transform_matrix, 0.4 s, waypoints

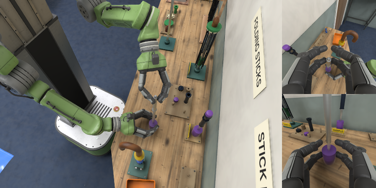R 519 -37 48, 76 58 -31, 61 -80 0, 29, tips 18 -23 147, 18 22 147, -18 23 147, -18 -23 147. L 522 -43 283, 48 -62 -61, -79 -61 0, 8, tips 18 12 147, 18 -12 146, -18 -13 147, -18 12 147. Base. Camera 633 -322 832, -26 43 -87, 88 48 -2
right matrix: 0.245 0.605 0.757 0.519 0.189 -0.796 0.575 -0.037 0.951 0.002 -0.309 0.048; gripper: 0.029; thumb: 0.018 -0.023 0.147; index: 0.018 0.022 0.147; middle: -0.018 0.023 0.147; ring: -0.018 -0.023 0.147
left matrix: 0.376 -0.791 0.483 0.522 -0.486 -0.612 -0.623 -0.043 0.789 -0.001 -0.615 0.283; gripper: 0.008; thumb: 0.018 0.012 0.147; index: 0.018 -0.012 0.146; middle: -0.018 -0.013 0.147; ring: -0.018 0.012 0.147
base: 0.000 0.000 0.000

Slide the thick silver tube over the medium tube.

right matrix: 0.247 0.598 0.763 0.518 0.187 -0.802 0.568 -0.037 0.951 0.003 -0.309 0.047; index: 0.018 0.023 0.147; middle: -0.018 0.013 0.143; ring: -0.018 -0.014 0.144
left matrix: 0.379 -0.787 0.487 0.522 -0.484 -0.617 -0.621 -0.043 0.789 0.000 -0.614 0.282; thumb: 0.018 0.012 0.146; index: 0.018 -0.012 0.147; middle: -0.018 -0.003 0.144; ring: -0.018 0.004 0.143
